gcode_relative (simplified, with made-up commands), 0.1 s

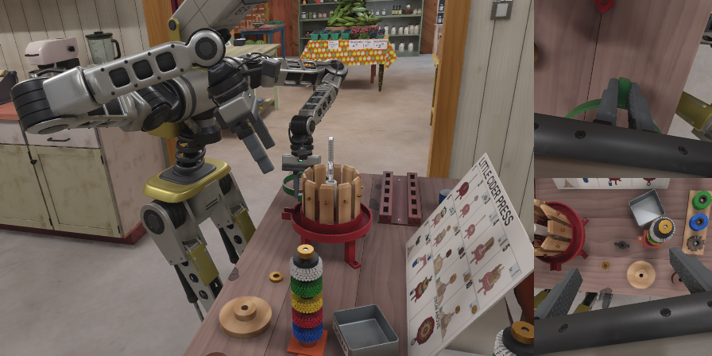R 426 -296 1126, 37 20 -91, 48 -87 0, 110. L 278 119 822, 6 -25 -97, -97 -25 0, 13. Base. Camera 802 -896 1394, -49 77 -41, 86 51 -6

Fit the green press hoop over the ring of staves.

T2 G91 G1 X8.4 Y-12.3 Z22.6 A0.0 B0.0 C0.0 S3.4
